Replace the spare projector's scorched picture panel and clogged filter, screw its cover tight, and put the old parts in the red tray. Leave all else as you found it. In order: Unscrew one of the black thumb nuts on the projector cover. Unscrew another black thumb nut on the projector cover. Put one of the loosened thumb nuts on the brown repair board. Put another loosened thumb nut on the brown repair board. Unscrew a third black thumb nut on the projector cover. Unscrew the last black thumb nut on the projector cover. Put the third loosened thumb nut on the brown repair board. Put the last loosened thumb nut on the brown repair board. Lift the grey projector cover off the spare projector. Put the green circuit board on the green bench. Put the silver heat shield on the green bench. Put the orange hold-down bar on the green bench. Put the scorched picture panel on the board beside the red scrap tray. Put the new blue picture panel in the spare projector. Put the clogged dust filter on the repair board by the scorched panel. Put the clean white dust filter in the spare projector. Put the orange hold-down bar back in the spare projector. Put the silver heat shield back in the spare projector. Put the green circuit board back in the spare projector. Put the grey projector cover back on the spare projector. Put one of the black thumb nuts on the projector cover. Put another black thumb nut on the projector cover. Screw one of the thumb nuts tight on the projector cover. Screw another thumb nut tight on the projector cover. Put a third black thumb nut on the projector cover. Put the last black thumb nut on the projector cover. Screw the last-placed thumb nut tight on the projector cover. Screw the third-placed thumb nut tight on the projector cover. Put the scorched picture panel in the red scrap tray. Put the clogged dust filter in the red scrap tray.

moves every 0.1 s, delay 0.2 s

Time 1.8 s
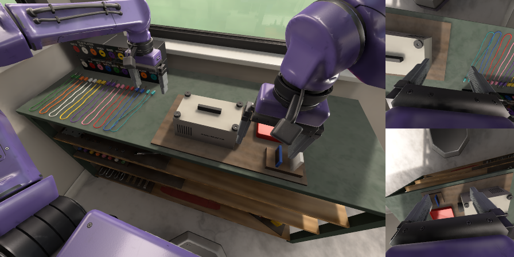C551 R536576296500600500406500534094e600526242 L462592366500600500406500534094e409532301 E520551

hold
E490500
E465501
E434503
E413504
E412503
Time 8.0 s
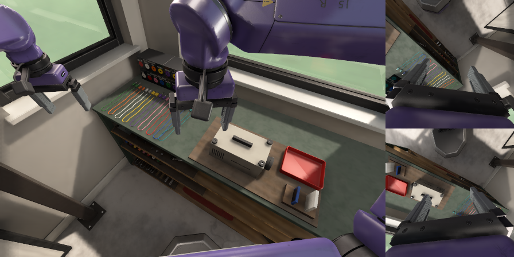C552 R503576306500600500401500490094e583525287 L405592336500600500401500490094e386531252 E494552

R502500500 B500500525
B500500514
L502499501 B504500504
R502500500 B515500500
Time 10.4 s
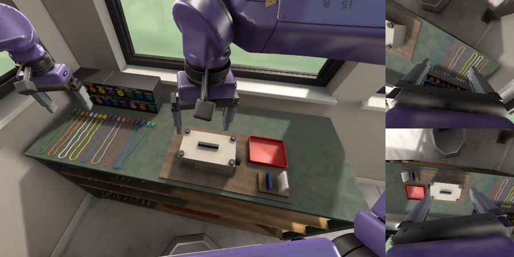C552 R504576306500600500401500490094e587525282 L406592337500600500401500490094e389531257 E494552

B500500461
R498500500 L498501500 B500500474
B500500487
R497500500 L497500498
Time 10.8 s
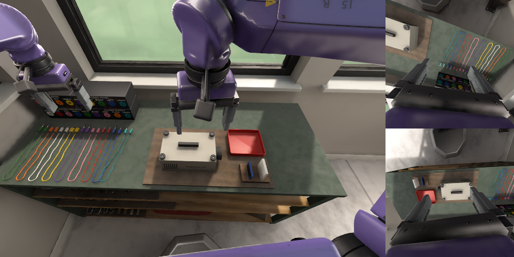C552 R504576306500600500401500490094e585526284 L406592337500600500401500490094e387531256 E494552

hold
hold
hold
L501500501
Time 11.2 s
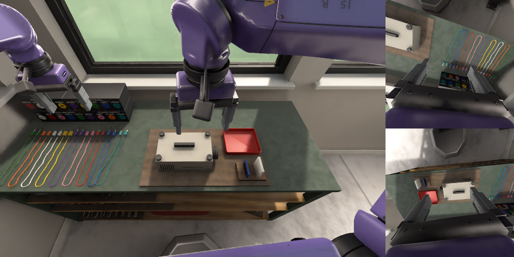C552 R503576306500600500401500490094e585525285 L406592337500600500401500490094e387531255 E494552

hold
hold
hold
R500501500500501500500 L501500500500501500500
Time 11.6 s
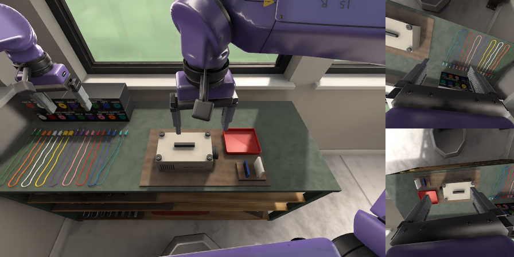C552 R503576306500600500401500490094e584525285 L406592337500600500401500490094e387531255 E494552

R501506502500508500500 L504504501500507500500
R503514505500515500490 L510509504500515500492
R506527510500521500500 L520518508500521500500
R508540514500523500492 L530526512500523500484
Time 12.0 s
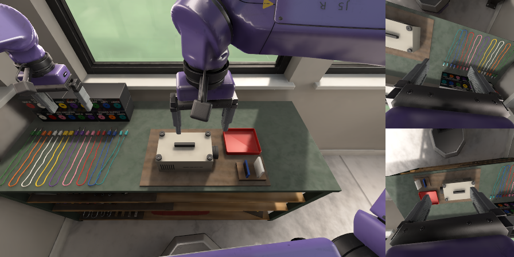C552 R503578307500600500400500497084e585526286 L407593337500600500400500497094e387532256 E494552

R511551518500524500500 L538534515500524500500
R512558520500524500491 L544538518500524500477e512513531
R513561521500524500500 L546540519500524500500e514516534
R512562521500524500491 L547541519500524500490
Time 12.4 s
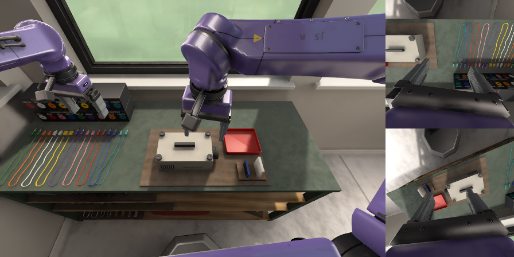C552 R507594312500600500403500525067e587532290 L418603342500600500403500525073e390534264 E494552

R512562521500524500500 L547541518501524499500
R512562521501524500492 L547542518501524499492
R513562521501524500500 L547542518501524499500
R513561521501524500492 L547541519501524500493e527525534
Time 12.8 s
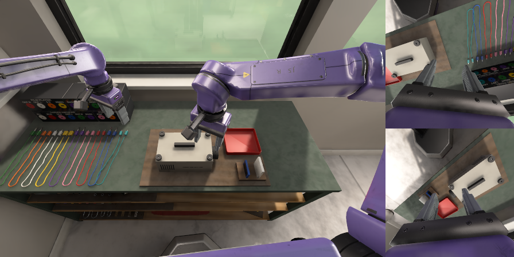C552 R511615320501600499415501552050e588540296 L434617348500600499414500552055e397540277 E494552

R512558521500524501500 L547541519501524500500e529528533
R510552519500524501500 L547541518501524500494e531530531
R508540514501523500500 L544539517500524499500
R505527510501522500500 L540535515500524499500
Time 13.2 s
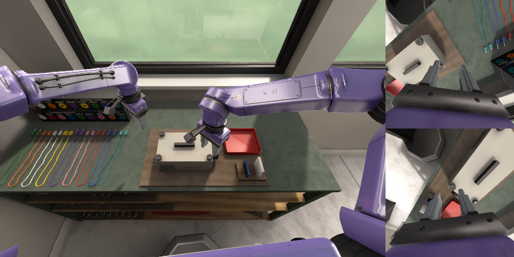C552 R515636327500600499433501574042e588549301 L450632354499600500433500574042e407549288 E494552

R503514505501515500500 L530526512501523499500
R501506502500509500497 L520518508501521500500
R500501500500503500497 L511509504501515500500
L505504502501508500497
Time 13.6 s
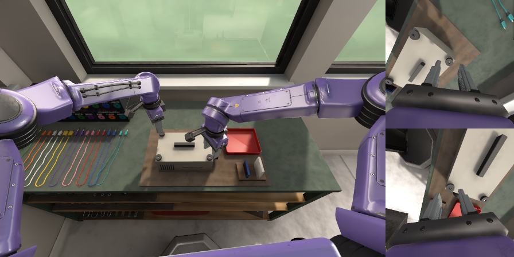C552 R516643329500600500449500586039e587553302 L462642359500600499455501590042e416558295 E494552

hold
hold
hold
hold
hold
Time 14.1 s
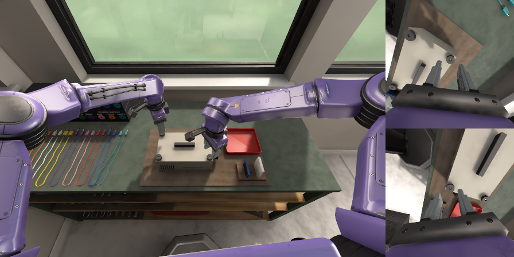C552 R516643329500600500450500587039e587553303 L463643360500600500462500592039e417559295 E494552

R500507500500508500500 L499506500500508500500
R500514500500516500497 L499514500500516500497
R499524500500522500500 L498524500500522500500e497520504
R499529501501523500500 L499529501500523500500
R499529501501523500500 L499528501500523500500
R499524500501526500500 L499523501500526500500
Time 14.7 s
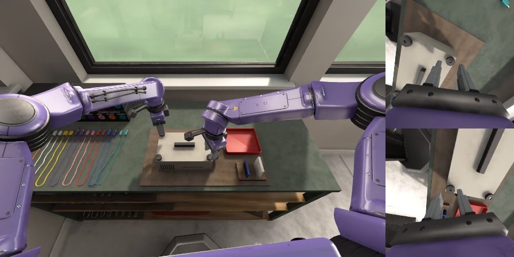C552 R516648329500600500466500594036e586557305 L463648360500600500479500598039e416565297 E494552

R500514499500538500500 L500514500500537500500
R500506499500552500497 L500507499500550500500e495515500
R500501500500563501500 L500502499500559500500e492514498
R500500500500567500500 L500500500500563500500
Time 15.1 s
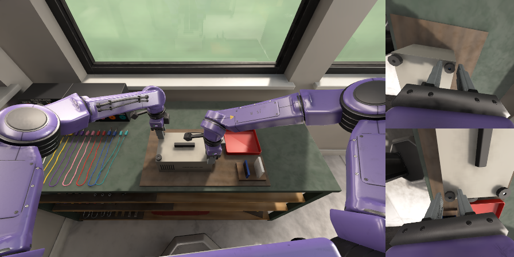C552 R516656329500600500503500600035e585561306 L463656360500600499516501599036e416570297 E494552

R500500500500568500500 L500500500500564500497
R500500500500568500500 L500500500500565500500e493513498
R500500499500568500500 L500500500500565499500
R500500500500568500500 L499500500500565500500
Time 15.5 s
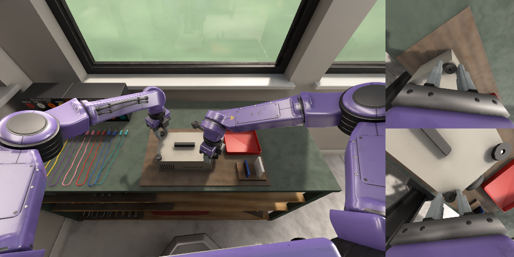C552 R516656329500600500573500568033e587563306 L463656360500600500578501562033e414574297 E494552

R500500500500568500500e501505500 L499500500501564500500e495512498
R500500500500568500500 L500500500500561500500
R500499500500568500500 L500499500500543500500
R500500500500569500500 L500500500500523500500
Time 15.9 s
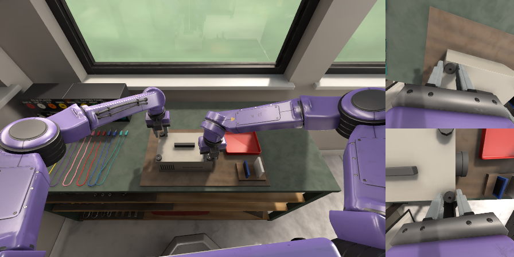C552 R516656329500600500600500494033e588565306 L463656360500600500599500490033e412579296 E494552

R500500500500569500500
R500500500500565500500
R500500499500546500500e505511499
hold
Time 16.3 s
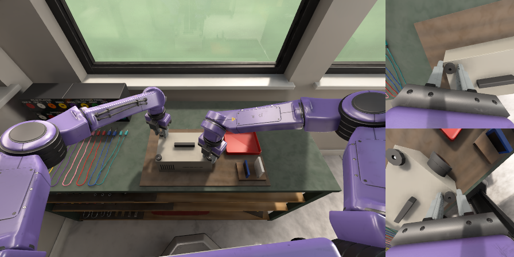C552 R516656329500600500564500423033e589568306 L463656360500600500592500462033e412580296 E494552

hold
L500499500
R500500500
hold
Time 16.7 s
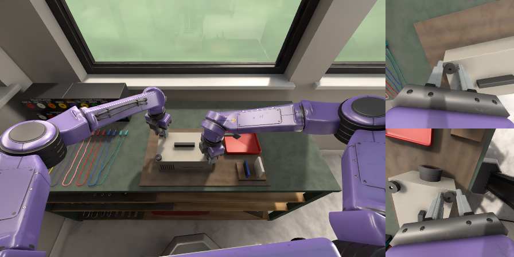C552 R516656329500600500538500408033e590570305 L463656360500600500592500462033e412580296 E494552

R500500500500500500485 L500500500500500500484
hold
hold
hold
R501500499500488500493 L500500500500487500493
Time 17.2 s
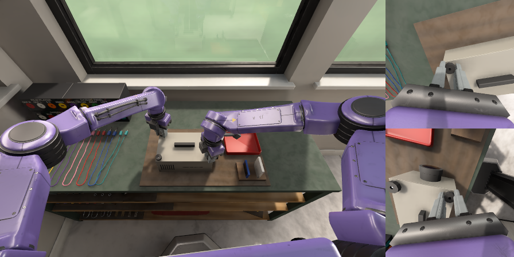C552 R516656329500600500539500408023e590570305 L463656360500600500592500462023e412579296 E494552

R501500500500467500504 L500500500500465500504e501495500
R500500500500447500500 L500500500500444500500
R500500500500436499500 L500500500500434500500e502490502
R500500500500432499500 L499500500500430500500
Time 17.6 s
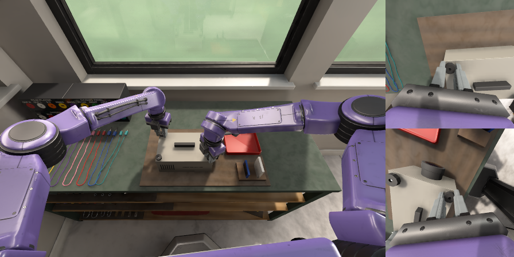C552 R516657330500600500564500423023e590569306 L463657360500600500600500493023e413579296 E494552

R500500500500432499500 L499500500500430500500
R500500500500432499500 L499500500500430500500e505487501
R500500500500432500500 L499500500500430500500
R500500500501432500500 L499500500500430500500e507488502
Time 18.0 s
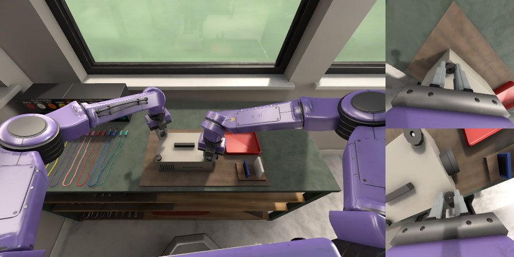C552 R516656330500600500600500493023e588566306 L463656360500600500572500569023e414574297 E494552

R500500500501432500500 L499500500500429500500
R500500500501432500500 L499500500500429500500e506487500
R500500500501432500500 L499500500500429500500
R500500500501432500500 L499500499500430500500
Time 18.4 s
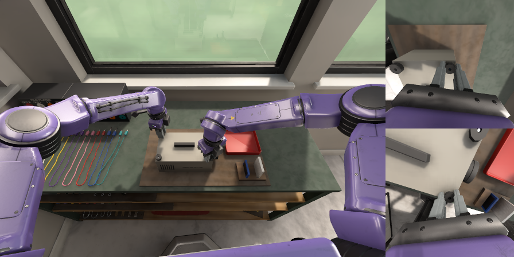C552 R516656329500600500574500568023e586562306 L463656360500600500497500600023e417569297 E494552

R500500500501432500500 L499500499500430500500e511485501
R500500500501432500500 L499500499500430501500
R500500500501432500500 L499500499500430501500e512487500
R500500500501432500500 L499500499500430500500
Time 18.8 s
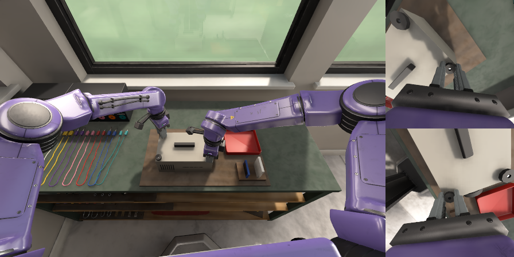C552 R516656329500600500502500600023e585560306 L463656360500600500424500565023e420564297 E494552

R500500500501432500500 L499500499500430500500
R500500500501432500500 L499500499500430500500
R500500500501432500500 L499500499499429500500e517487499
R500500500501432500500 L500500499499429500500
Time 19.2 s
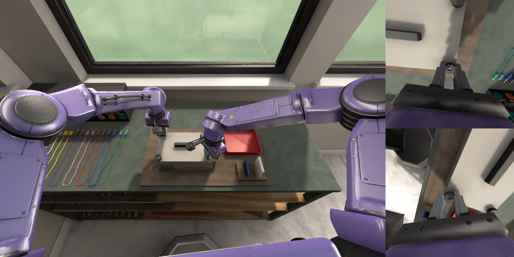C552 R516656329500600500429500570023e584558306 L463656360500600500401500487023e425559297 E494552

R500500500500432500500 L500500499500429500500e517490499
R500500500500433500500 L500500499500430500500
R500500500500434500500 L500500499500430500500
R500500500500446500500 L500500499500442500500
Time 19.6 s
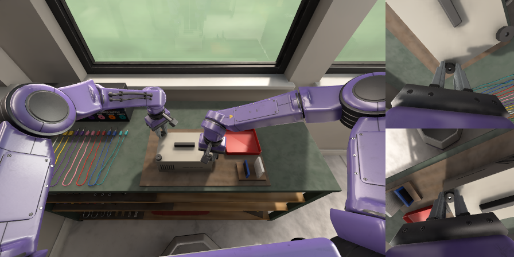C552 R516656330500600500400500497023e583556306 L463655360500600500444500417023e431555297 E494552

R500500500500465500500 L500500499500464500500
R500500500500483500511 L500500499500484500511
hold
hold
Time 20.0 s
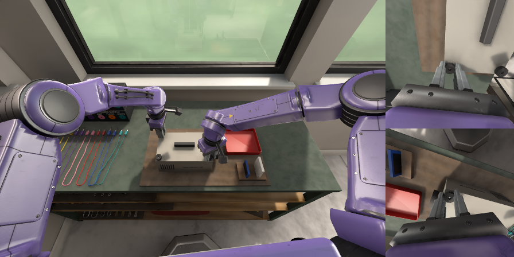C552 R516656330500600500413500450034e582555305 L463655360500600500493500400025e436552296 E494552

hold
R500499500500513500500 L500500500500513500500
R500499500500535500500 L500500500500535500500e489506503
R500500500500555500500 L500500500500555500500
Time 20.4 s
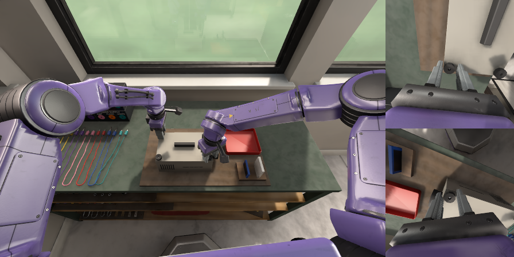C552 R516656330500600500413500451034e582555306 L463655360500600500490500400034e436552296 E494552

R500500500500566500500 L500500501500566500500e479512503
R499500500500569500500 L499500500500569500500
R500500500500570500500 L500500500500570500500
R500500499500571500500 L500500500500570500500e482513501
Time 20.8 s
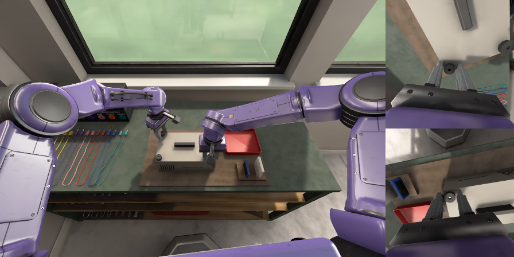C552 R516656330500600500402500519034e583557306 L463656360500600500428500431034e430556297 E494552

R501500499500571500500 L500500500500570500500
R500500499500571500500 L500500500500570500500
R500500500500570500500 L500499500500570500500e484514500
R500500500500570500500 L500500500500570500500
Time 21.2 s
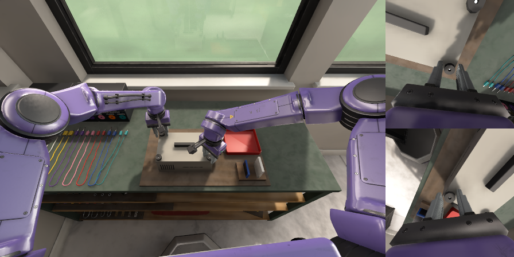C552 R516656329500600500449500586034e584558306 L463656360500600500400500507034e424560297 E494552

R500500500500570500500 L499500500500570500500
R500500500500570500500 L499500500500570500500e487515499
R500500500500570500500 L500500500500570500500
R500500500500570500500 L500500500500570500500
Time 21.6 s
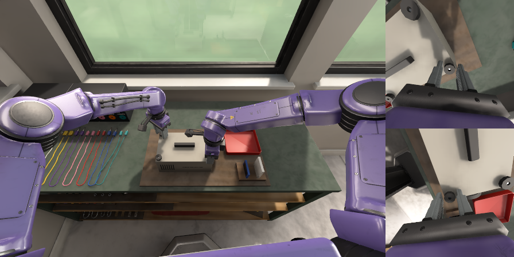C552 R516656330500600500530500596034e586561306 L463656360500600500438500579034e419565297 E494552

R500500500500571500500 L500500500500570500500e491514499
R500500500500571500500 L500500499500570500500
R500500500500571500500 L501500500500570500500e492516499
R500500500500570500500 L500500500500570500500
